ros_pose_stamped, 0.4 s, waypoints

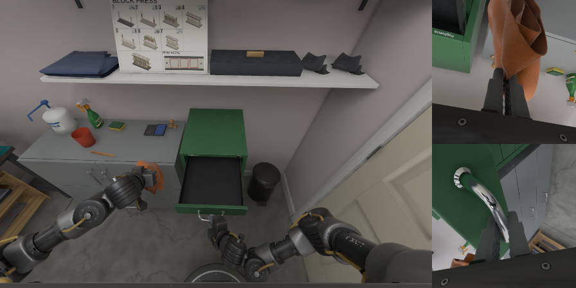R 371 27 854, 68 41 -60, -67 2 -74, 12. L 494 280 1056, 73 8 -68, -8 100 3, 5. Base. Head 0 48. Camera 130 1 1636, 67 0 -74, 0 -100 0
right_pose: {position: {x: 0.3709, y: 0.0267, z: 0.8540}, orientation: {x: -0.684, y: 0.577, z: -0.142, w: 0.423}}
right_gripper: {position: 0.0119}
left_pose: {position: {x: 0.4942, y: 0.2796, z: 1.0557}, orientation: {x: -0.030, y: 0.915, z: 0.030, w: 0.400}}
left_gripper: {position: 0.0046}
base: {forward: 0.0000, left: 0.0000, turn_left: 0.000}
head: {pan: 0.001, tilt: 0.839}

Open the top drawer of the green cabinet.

right_pose: {position: {x: 0.3594, y: 0.0271, z: 0.8539}, orientation: {x: -0.684, y: 0.578, z: -0.139, w: 0.423}}
right_gripper: {position: 0.0000}
left_pose: {position: {x: 0.4933, y: 0.2794, z: 1.0564}, orientation: {x: -0.030, y: 0.915, z: 0.030, w: 0.401}}
left_gripper: {position: 0.0068}
